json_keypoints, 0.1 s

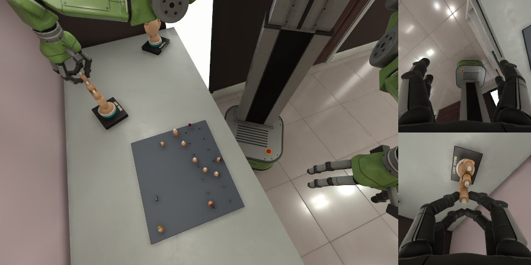R 399 -722 206, -6 -16 -99, 94 -35 0, 11, tips 18 -14 146, 18 13 146, -18 5 143, -18 -6 143. L 561 106 167, 0 0 -100, 0 -100 0, 126, tips 18 74 147, 18 -74 147, -18 -74 147, -18 74 147. Base. Camera 752 -218 638, -47 -13 -87, -24 97 -1
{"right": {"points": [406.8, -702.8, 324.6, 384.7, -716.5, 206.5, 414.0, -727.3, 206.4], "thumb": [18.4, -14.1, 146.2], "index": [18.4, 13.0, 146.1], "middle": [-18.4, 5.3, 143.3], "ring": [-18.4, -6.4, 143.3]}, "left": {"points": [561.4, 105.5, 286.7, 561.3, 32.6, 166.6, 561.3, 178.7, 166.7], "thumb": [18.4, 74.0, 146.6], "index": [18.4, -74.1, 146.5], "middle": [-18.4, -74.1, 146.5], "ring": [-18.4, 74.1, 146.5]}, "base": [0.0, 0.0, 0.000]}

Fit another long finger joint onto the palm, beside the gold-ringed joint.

{"right": {"points": [407.6, -703.6, 309.2, 390.6, -719.2, 191.0, 409.4, -726.1, 190.9], "thumb": [18.4, -3.5, 141.6], "index": [18.4, -2.8, 139.7], "middle": [-18.4, -3.2, 139.5], "ring": [-18.4, 2.3, 139.3]}, "left": {"points": [561.6, 105.3, 286.7, 561.4, 32.4, 166.5, 561.4, 178.5, 166.8]}, "base": [0.1, -0.1, 0.000]}
